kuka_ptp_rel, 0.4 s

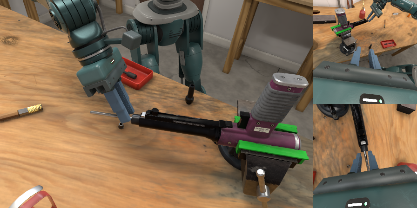R joints 54 72 -47 82 -91 67 -51, 546 -467 141, 48 22 -85, 74 -62 26, 20. L joints 74 22 -45 80 -80 77 -35, 538 -12 320, 5 -84 -54, -100 -5 -1, 24. Torso joints 463. Base. Camera 869 -603 514, -60 39 -70, 49 87 6

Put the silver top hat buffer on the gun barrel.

R: PTP_REL {A1 -4.06, A2 9.03, A3 -0.74, A4 14.45, A5 -7.34, A6 -6.51, A7 22.75}
R: GRIP(27.4)
L: PTP_REL {A1 0.02, A2 -0.05, A3 -0.01, A4 -0.10, A5 0.00, A6 0.01, A7 -0.04}
